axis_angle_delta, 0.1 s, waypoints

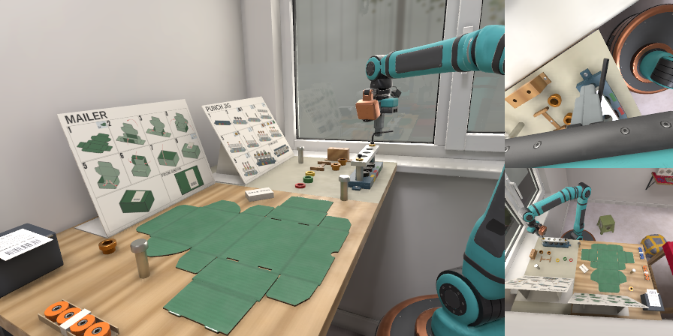R 346 -310 123, 0 0 -100, -93 36 0, 0. Camera 228 880 331, 46 -85 -27, -89 -46 -7

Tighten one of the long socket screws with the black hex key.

position: -2.2 2.3 0.0; rotation: -0.45 0.69 0.57 0.5; gripper: 0.0
